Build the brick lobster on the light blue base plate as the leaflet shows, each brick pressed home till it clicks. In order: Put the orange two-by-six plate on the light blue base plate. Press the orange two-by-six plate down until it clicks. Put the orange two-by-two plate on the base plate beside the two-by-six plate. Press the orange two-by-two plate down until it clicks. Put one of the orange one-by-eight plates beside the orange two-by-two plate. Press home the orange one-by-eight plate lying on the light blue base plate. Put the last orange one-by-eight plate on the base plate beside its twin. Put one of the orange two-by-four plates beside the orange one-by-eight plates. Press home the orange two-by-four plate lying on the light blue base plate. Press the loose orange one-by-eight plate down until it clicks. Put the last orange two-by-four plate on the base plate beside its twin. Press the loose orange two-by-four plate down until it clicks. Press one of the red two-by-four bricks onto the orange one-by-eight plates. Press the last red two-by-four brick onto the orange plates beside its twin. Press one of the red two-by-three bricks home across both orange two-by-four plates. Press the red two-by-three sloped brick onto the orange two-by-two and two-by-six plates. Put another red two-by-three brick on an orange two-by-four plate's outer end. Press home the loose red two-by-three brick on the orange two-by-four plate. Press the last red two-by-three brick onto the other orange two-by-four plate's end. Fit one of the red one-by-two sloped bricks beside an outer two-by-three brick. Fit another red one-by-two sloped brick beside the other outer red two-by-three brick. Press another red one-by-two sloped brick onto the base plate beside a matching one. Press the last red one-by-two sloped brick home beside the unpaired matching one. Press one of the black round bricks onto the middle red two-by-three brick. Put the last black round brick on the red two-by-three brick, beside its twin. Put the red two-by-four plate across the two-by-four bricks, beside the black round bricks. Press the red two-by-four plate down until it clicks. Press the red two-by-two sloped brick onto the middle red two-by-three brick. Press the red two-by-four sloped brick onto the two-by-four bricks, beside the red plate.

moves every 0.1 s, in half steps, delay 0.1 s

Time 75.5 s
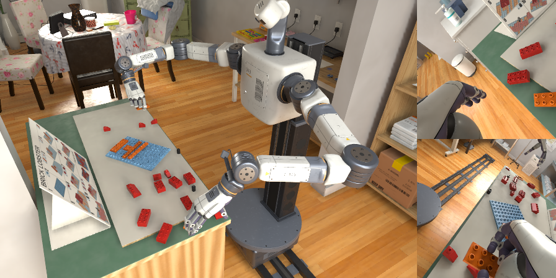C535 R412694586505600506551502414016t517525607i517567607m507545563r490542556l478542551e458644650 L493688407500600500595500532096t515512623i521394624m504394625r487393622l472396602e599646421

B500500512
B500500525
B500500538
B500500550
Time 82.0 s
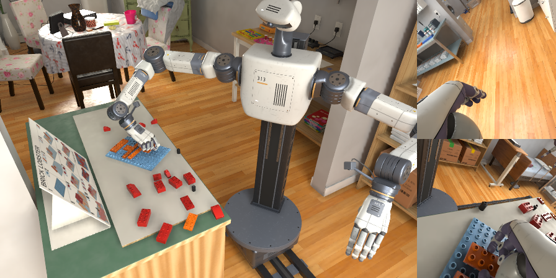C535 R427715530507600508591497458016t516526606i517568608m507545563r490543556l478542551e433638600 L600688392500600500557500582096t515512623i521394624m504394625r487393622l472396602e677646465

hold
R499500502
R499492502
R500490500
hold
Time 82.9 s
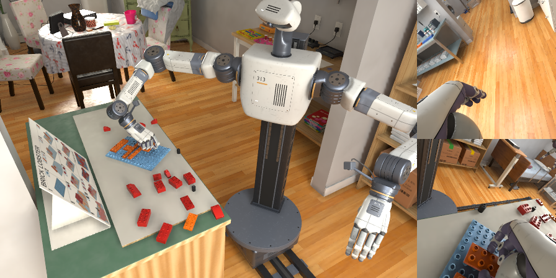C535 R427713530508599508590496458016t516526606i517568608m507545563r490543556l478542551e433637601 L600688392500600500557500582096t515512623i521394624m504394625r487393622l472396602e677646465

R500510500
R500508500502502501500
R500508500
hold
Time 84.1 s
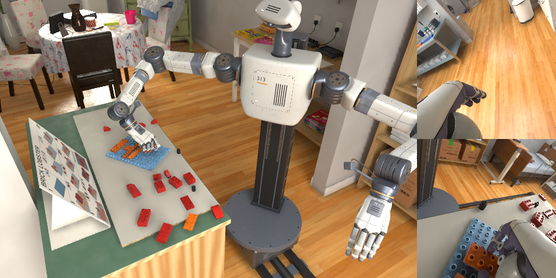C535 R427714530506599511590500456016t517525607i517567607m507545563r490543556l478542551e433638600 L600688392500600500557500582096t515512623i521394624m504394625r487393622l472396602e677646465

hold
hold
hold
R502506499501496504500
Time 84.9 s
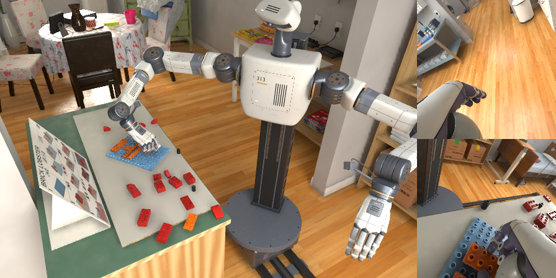C535 R428715530503599512591503460016t517525607i517567607m507545563r490543556l478542551e432638599 L600688392500600500557500582096t515512623i521394624m504394625r487393622l472396602e677646465

hold
R498504501
hold
hold
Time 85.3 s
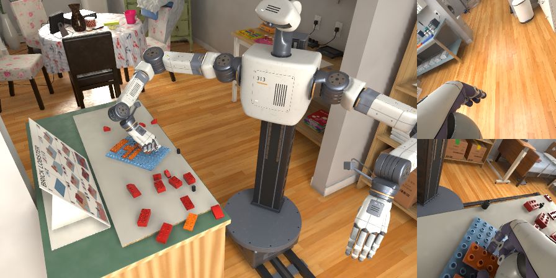C535 R428715530502599513591503460016t517525607i517567607m507545563r490543556l478542551e432638599 L600688392500600500557500582096t515512623i521394624m504394625r487393622l472396602e677646465

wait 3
R498500501
hold
hold
R498502501
R498504501
hold
hold
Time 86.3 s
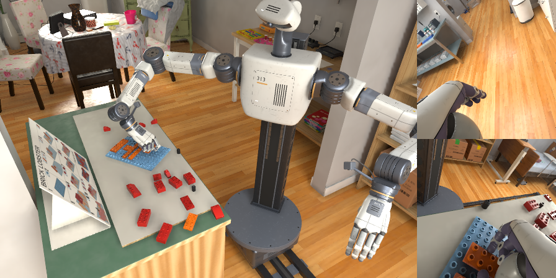C535 R427715530502599512591503460016t517525607i517567607m507545563r490543556l478542551e432638599 L600688392500600500557500582096t515512623i521394624m504394625r487393622l472396602e677646465

hold
R500500500t499502499i500497499
R500498500t499500500i500499500
R500496500t500498500i500502500
R500494500t500496500i500504500
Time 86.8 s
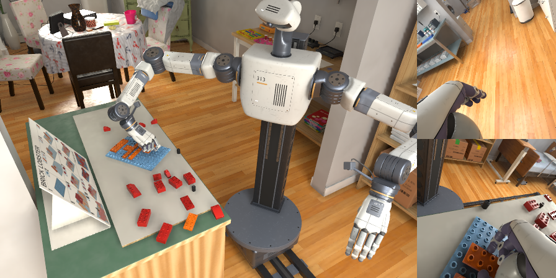C535 R427715530502599513591503460017t517525607i517567607m507545563r490543556l478542551e432638599 L600688392500600500557500582096t515512623i521394624m504394625r487393622l472396602e677646465

R500488500
R500480500498506501500m500499505r500499504l500500502
R498484501498526501500m500499506l501498505
R498494501496548501500m500500506r500497504l501496504
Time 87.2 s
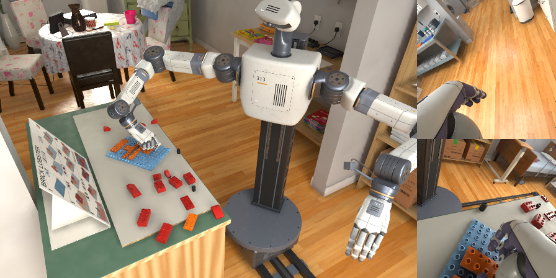C535 R427712530503599512590503456022t517521607i517571607m507544565r490542558l478542552e433637600 L600688392500600500557500582096t515512623i521394624m504394625r487393622l472396602e677646465

R499500502494570502500m500500506r500499505l501498504
R499500502493586504500t499501499m500499505r500499505l500500503e536462571
R499500504495592505500m500499504r500501503l500500503
R501498502495592505500r500500502
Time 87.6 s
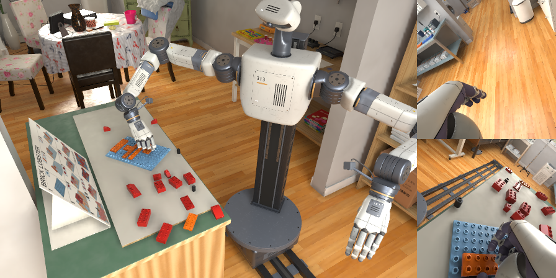C535 R427712530505600506554502416021t517522606i517571607m507543573r490540564l479540558e438631611 L600688392500600500557500582096t515512623i521394624m504394625r487393622l472396602e677646465

R501500502495578505500i499501500
R500500500495566505500l500500501
R498502501497558505500
R501502502499550504500
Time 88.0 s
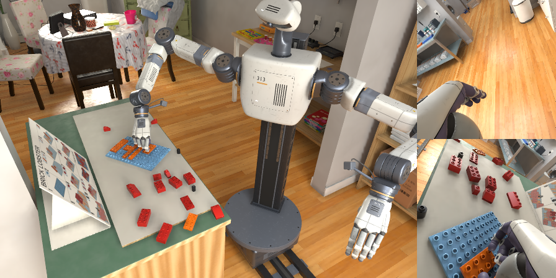C535 R427712530504600501502501400021t516522606i517572607m507543574r490540566l479539559e445623620 L600688392500600500557500582096t515512623i521394624m504394625r487393622l472396602e677646465

R502500499499540504500
R502500499499536502500e504488501
R500502500499534502500
R498502501501530502500
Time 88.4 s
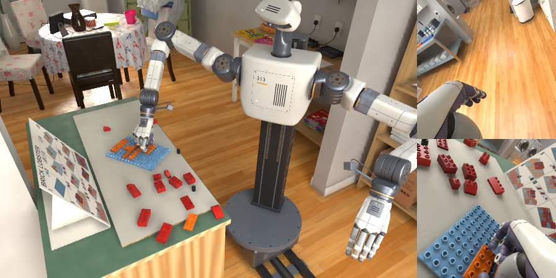C535 R427712530501600500473500404021t516522606i517572607m507543574r490540566l479539560e446616619 L600688391500600500557500582096t515512623i521394624m504394625r487393622l472396602e677646465

R498504501501526502500
R499508498501516502500
R499514498
R500520500
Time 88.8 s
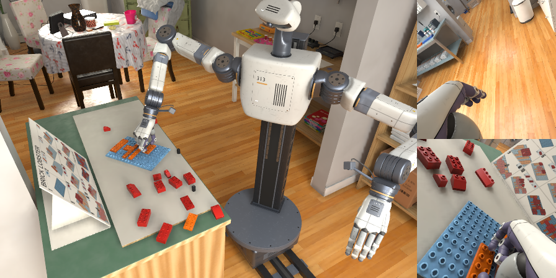C535 R427713530500600500458500409021t516522606i517572607m507543574r490540566l479539560e446620621 L600688392500600500557500582096t515512623i521394624m504394625r487393622l472396602e677646465

R501524502
R501532502t501500501
R499540502t501499502i500501502
R499548502t501501501i500499501m500500499l500500499
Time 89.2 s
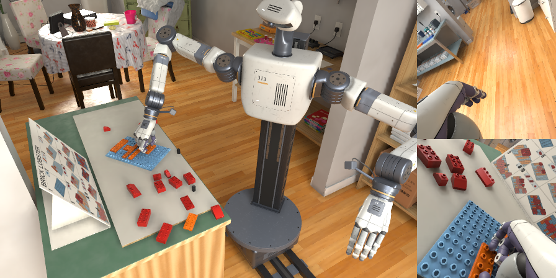C535 R427714530499600499458499409020t515523604i517572605m507543574r490540566l479539560e446621621 L601688392500600500557500582096t515512623i521394624m504394625r487393622l472396602e677646465

R496554501t501503501i500496501m500500497r500500497l501500497
R496554501503500495500t502505501i500493500
R491508496501500498500i500494501m500500497r500500497l501501497 L488502495
R491508498t502504502m500500497r500500497l501500498
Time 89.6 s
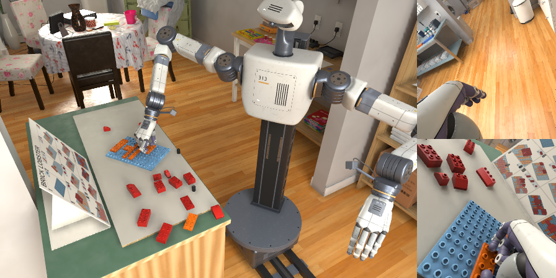C535 R427715530499600499458499409015t515526603i518569603m507543571r490540563l479539557e445622620 L601688392499600500557500582096t515512623i521394624m504394625r487393622l472396602e677646465

Rt502503501m500500497l500500498
Rm500500497r500500497l500500498
Ri500500502m500500497l500500498
R496506501500500500500m500500497r499501497l500501498
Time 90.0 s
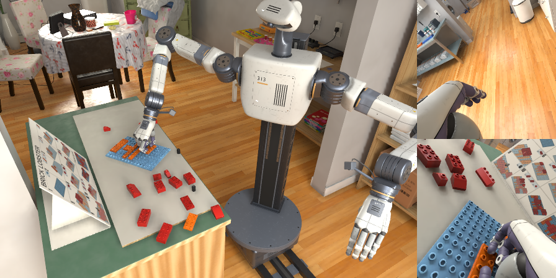C535 R427715529499600499458499409009t517530604i518565604m507543567r491540560l479540554e445622620 L600688392500600500557500582096t515512623i521394624m504394625r487393622l472396602e677646465

Rm500500497l500501498
R499504502m500501498
R499502502m500501498r500501499l500501499
R499500504502500499500t500497501i499503502r500501499l500501499
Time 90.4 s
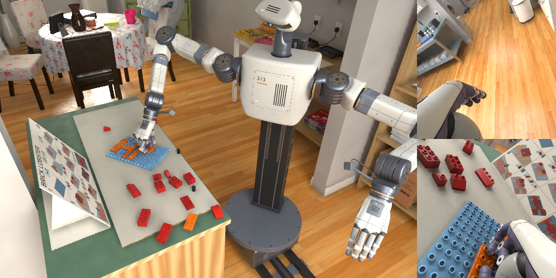C535 R426714529499600499458499409009t517530604i518564605m507544564r490541557l479541552e446621621 L600688392500600500557500582096t515512623i521394624m504394625r487393622l472396602e677646465

R498494509504500499500t500495502i499504502m500501499r500502499
R498492509m500500501r500501500l500500501
R501502504t499495501i499504501m500499511r500498510l501498508
R501514502t499496501i499504501
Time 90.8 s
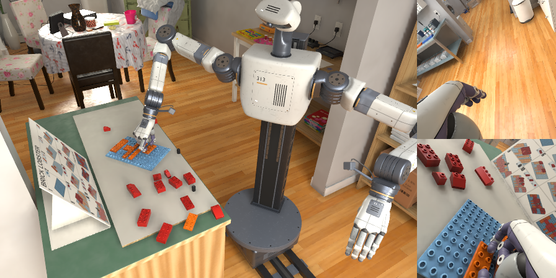C535 R426713531500600501458500409016t517526606i517568607m507544564r490542557l478541552e446620621 L600688392500600500557500582096t515512623i521394624m504394625r487393622l472396602e677646465

R500524500m500499507r500499507
R499530502t500498501m500500502
R499536502501500498500i500503501
R499544502i499503502
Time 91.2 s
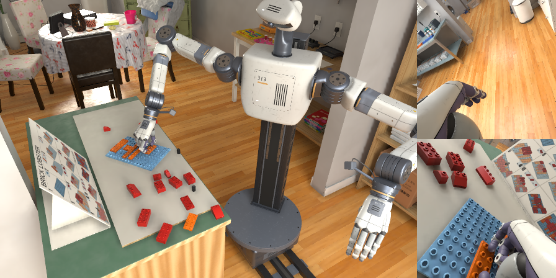C535 R427715531499600500458499409018t516523604i517570606m507543574r490540566l479539559e446621621 L601688392500600500557500582096t515512623i521394624m504394625r487393622l472396602e677646465

R497550503t501497503
R494554502503500497500i499503503
R494554502505500495500t502496504
R491508496501500498500t503495504i499503504 L488502495
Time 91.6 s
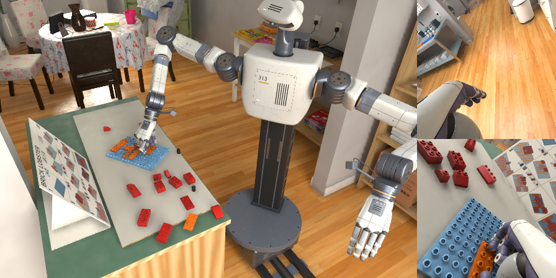C535 R427716531499600501458500409018t515524604i517571605m507543574r490540566l479539559e445622620 L601688392499600500557500582096t515512623i521394624m504394625r487393622l472396602e677646465

Rt503495505i499504505
R491512496t503495504
hold
Rt501498503
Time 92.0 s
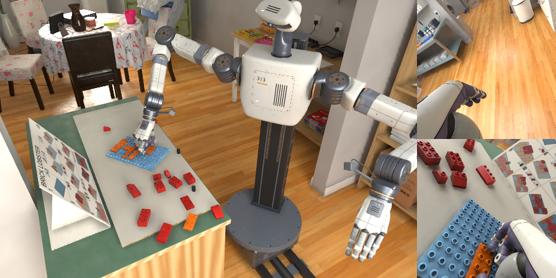C535 R426715530499600501458501409022t517521607i517571607m507543574r490540566l479539559e445621620 L600688392500600500557500582096t515512623i521394624m504394625r487393622l472396602e677646465

R496514501i499505503
R496512501t501498502
R497510503t501499502
R497510503i499505503
R497508503i499505502
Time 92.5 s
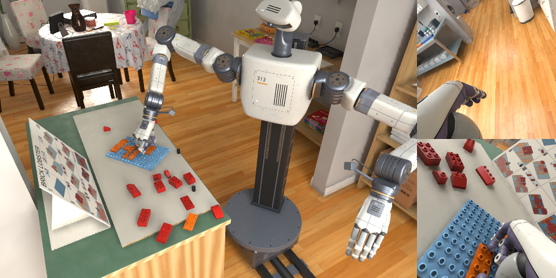C535 R426715530499600501458501409022t517521608i517572608m507543574r490540566l479539559e445621620 L600688392500600500557500582096t515512623i521394624m504394625r487393622l472396602e677646465

R497506503t501499501i499505502
R499504502t500497500i499508501
R499492498500498500500t499495501i499509501
R504476491500494500500t498495500i499506500
R520464459502478499500t499498499i500498499
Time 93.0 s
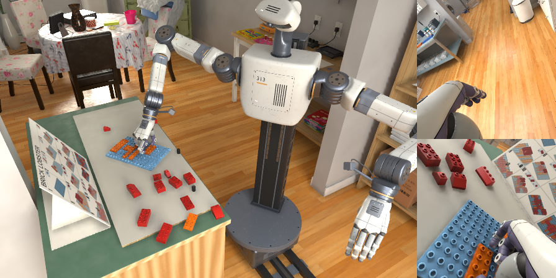C535 R426713530499600501459501409030t517517608i516581610m507543574r490540566l479539559e445620620 L600688392500600500557500582096t515512623i521394624m504394625r487393622l472396602e677646465

R537466424501460498500t500501498i501495498
R548476400503448495500t500502499
R553482390503442495500
R555488388503440497500
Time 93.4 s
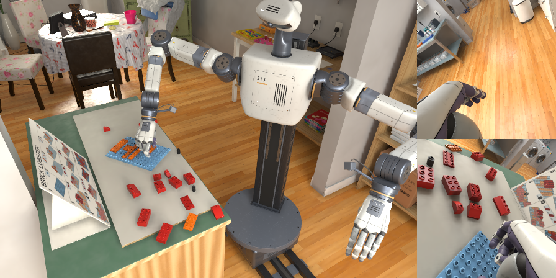C535 R434707513501600503488503401027t516517607i516576608m507543574r490540566l479539559e440623613 L600688391500600500557500582096t515512623i521394624m504394625r487393622l472396602e677646465

R555490388503440497500
R555492390503442497500e465592387
R557494387503442497500e476584372
R556496385504442499500e487574361
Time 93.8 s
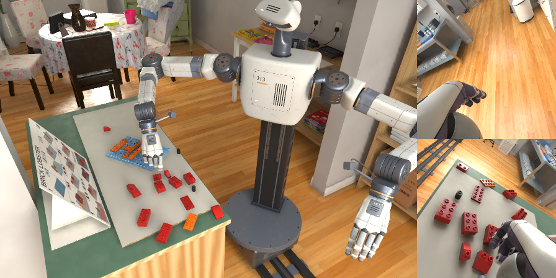C535 R446705489501600506532505405027t516518607i516576607m507543574r490540566l479539559e431643593 L600688392500600500557500582096t515512623i521394624m504394625r487393622l472396602e677646465

R557500387504444499500e502562352
R559500387504444499500
R559502387502444499500
R557504387502446501500
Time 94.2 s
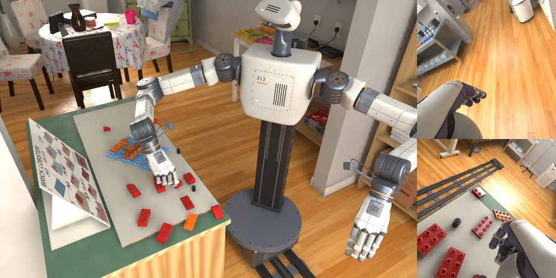C535 R457704465500600509568507427027t516518607i516576607m507543574r490540566l479539559e430657561 L600688392500600500557500582096t515512623i521394624m504394625r487393622l472396602e677646465

R557504387502448501500
R556506392502452501500
R554510394502456501500
R545512411503466503500
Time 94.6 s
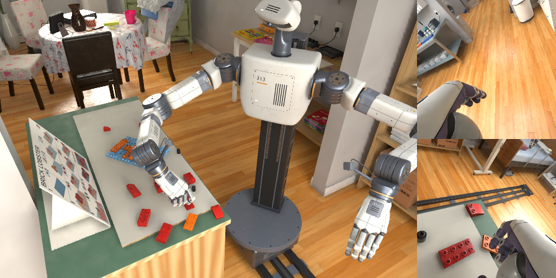C535 R469706442496599511590509457027t516518607i516576607m507543574r490540566l479539559e442660528 L600688391500600500557500582096t515512623i521394624m504394625r487393622l472396602e677646465

R538514426501476502500
R525516448499486502500
R514514469
R505510486
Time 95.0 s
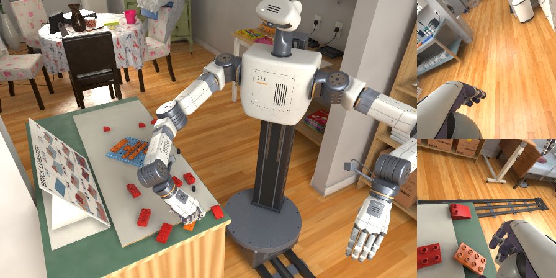C535 R476709427493599511596510472027t516518607i516576607m507543574r490540566l479539559e459657506 L600689391500600500557500582096t515512623i521394624m504394625r487393622l472396602e677646465

hold
hold
R500500500500500500500
hold
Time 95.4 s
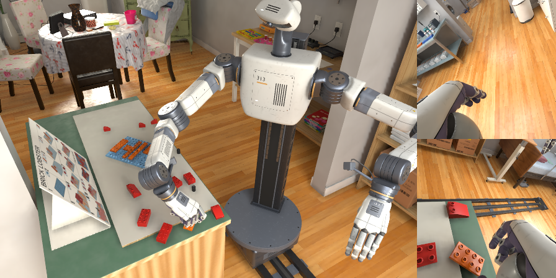C535 R476709426493599511596510472027t516518607i516576607m507543574r490540566l479539559e461657505 L600688392500600500557500582096t515512623i521394624m504394625r487393622l472396602e677646465

hold
R498480501
R492460502498504499500
R469448508493522496500e450486536
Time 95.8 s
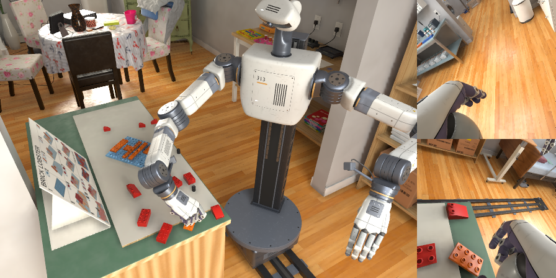C535 R476705426493599510595510471027t516518607i516576607m507543574r490540566l479539559e460656505 L600689391500600500557500582096t515512623i521394624m504394625r487393622l472396602e677646465

R443448519488538493500e425494566
R430456525488542493500e426498578
R438466523488538493500
R456474514491526496500
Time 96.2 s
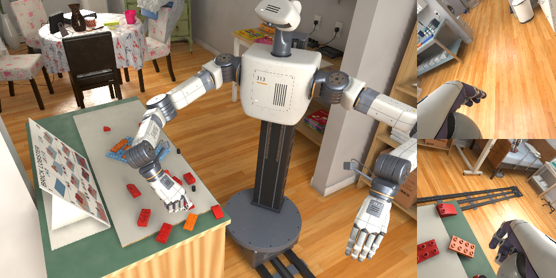C535 R465697430498600503586503448027t516518607i516576607m507543574r490540566l479539559e448655516 L600688392500600500557500582096t515512623i521394624m504394625r487393622l472396602e677646465

R475478507495512497500
R490488503
hold
hold
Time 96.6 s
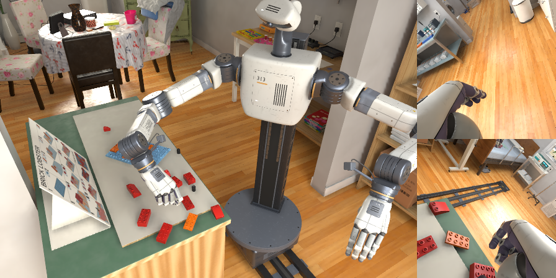C535 R460693431500600500581500441027t516518607i516576607m507543574r490540566l479539559e443655523 L600689391500600500557500582096t515512623i521394624m504394625r487393622l472396602e677646465

hold
hold
R492504515t500505499i500495500
R481508536500498500500
R464510566500496500500i500495500
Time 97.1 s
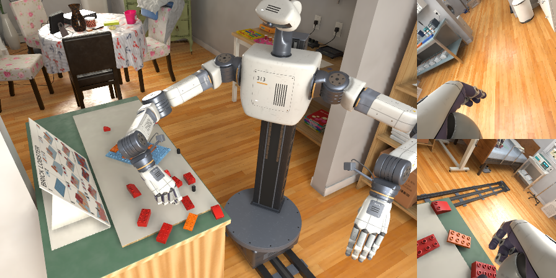C535 R459693434500600500581500441023t516521606i516573608m507543574r490540566l479539559e443655524 L600689391500600500557500582096t515512623i521394624m504394625r487393622l472396602e677646465

R454510589500494500500i501496500
R445510604500492500500
R446508606500492500500t500498500i500500501
R442508609500492500500t500502500i500495499r500500499e467492602
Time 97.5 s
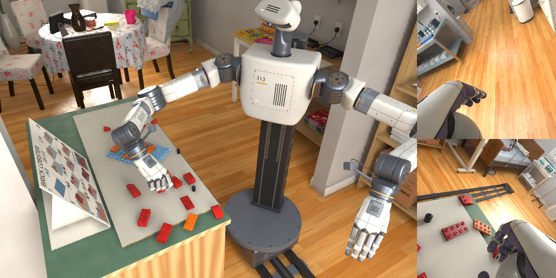C535 R449695453500600500584500445018t516523606i517569608m507543574r490540566l479539559e435657540 L600688392500600500557500582096t515512623i521394624m504394625r487393622l472396602e677646465

R444508608502492499500t501503501i500499500r500500499e475486598
R442510609502492499500t501504499i501495498e481482598
R442510609502492499500t501501500i500502500r500500501
R442510609502492499500
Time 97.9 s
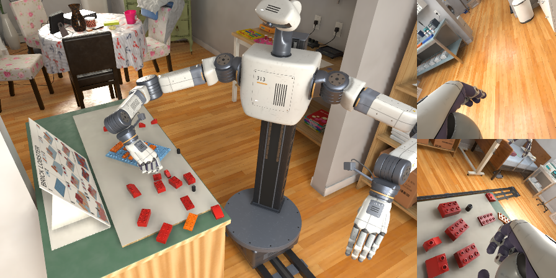C535 R437697476499600499587500450013t517526606i518565607m507543574r490540565l479539559e429655562 L600689392500600500557500582096t515512623i521394624m504394625r487393622l472396602e677646465

R442512609500492500500
R444514608500494500500
R442516609502494499500
R445520604502494499500
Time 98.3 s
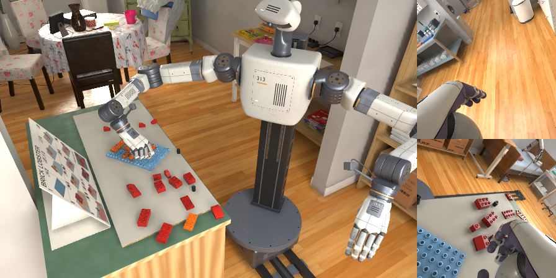C535 R425700500499600499589500454015t517525606i517568607m507543574r490540566l479540559e429649582 L600688392500600500557500582096t515512623i521394624m504394625r487393622l472396602e677646465

R449524596500494500500
R457526580
R467528563502498499500
R479528539502498499500
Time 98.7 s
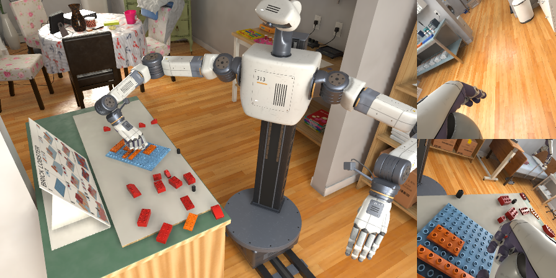C535 R415705519500600499590500457015t517525606i517568607m507543574r490540566l479540559e431643594 L600688392500600500557500582096t515512623i521394624m504394625r487393622l472396602e677646465

R487524522
R494514508
hold
hold
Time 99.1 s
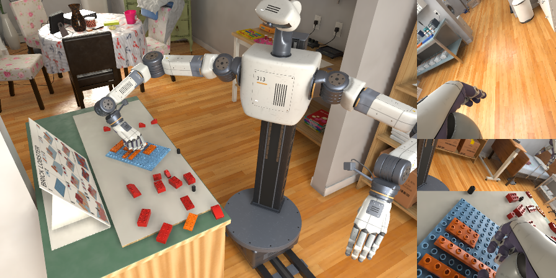C535 R413709523500600500591500458015t517525606i517568607m507543574r490540566l479540559e431642596 L600689392500600500557500582096t515512623i521394624m504394625r487393622l472396602e677646465

hold
hold
Re498492501
hold
Re498490499
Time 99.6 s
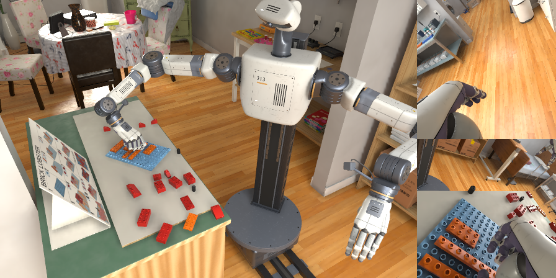C535 R413709523500600500591500458015t517525606i517568607m507543574r490540566l479540559e431641596 L600688392500600500557500582096t515512623i521394624m504394625r487393622l472396602e677646465

hold
R500500500e499490498 Le502498499
Re498492499
hold
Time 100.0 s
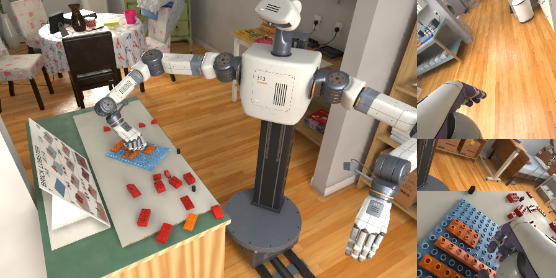C535 R413709523500600500591500458015t517525606i517568607m507543574r490540566l479540559e431640595 L600689392500600500557500582096t515512623i521394624m504394625r487393622l472396602e677645465

Re499492498 Le502500499
hold
hold
Re499490496 Le502500499
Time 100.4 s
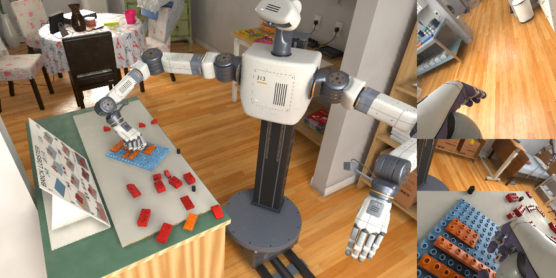C535 R413709523500600500591500458015t517525606i517568607m507543574r490540566l479540559e431638595 L600688392500600500557500582096t515512623i521394624m504394625r487393622l472396602e677645465

hold
hold
hold
hold
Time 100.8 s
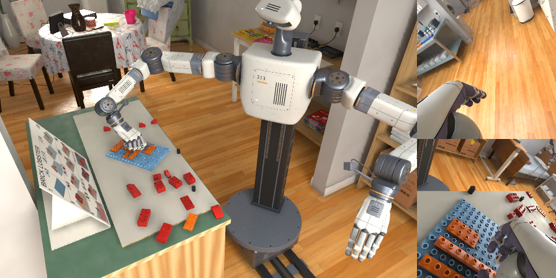C535 R413709523500600500591500458015t517525606i517568607m507543574r490540566l479540559e431637595 L600689392500600500557500582096t515512623i521394624m504394625r487393622l472396602e677645465

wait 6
R501502502500520500500
R499506504500544500500
R500506508500568500500
R502504508498586501500
